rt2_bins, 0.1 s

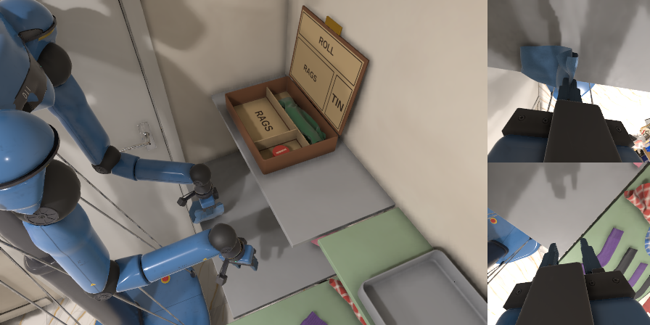R 423 -233 184, 26 0 -97, 79 -58 21, 45. L 375 58 106, -1 1 -100, 0 -100 -1, 3. Base. Camera 303 -669 1196, 20 63 -75, 93 -36 -5

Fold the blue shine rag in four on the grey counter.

0 128 128 128 128 128 128 133 127 121 123 128 128 128 255 128 128 128
